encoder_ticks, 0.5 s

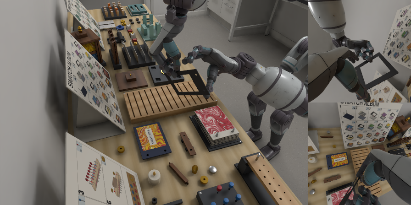R joints 119 8 -77 54 75 -99 99, 908 71 225, -26 43 -86, 52 -69 -50, 0, tips 10 55 149, 26 58 151, 9 56 78. L joints 61 27 -43 111 -57 -55 43, 850 126 222, 87 45 -18, -38 40 -84, 119, tips 21 15 151, 30 -131 153, 6 -131 153. Torso joints 411. Base. Camera 1245 590 650, -33 -66 -67, -89 45 -1
3407,2137,1169,2659,2904,924,3174,0,10,55,149,26,58,151,9,56,78,2741,2350,1559,3306,1398,1425,2534,119,21,15,151,30,-131,153,6,-131,153,411,0,0,2048

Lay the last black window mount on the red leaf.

3407,2137,1169,2659,2904,924,3174,1,22,65,147,28,52,148,9,56,78,2755,2352,1559,3271,1395,1442,2560,119,21,15,151,30,-131,153,6,-132,153,410,0,0,2048
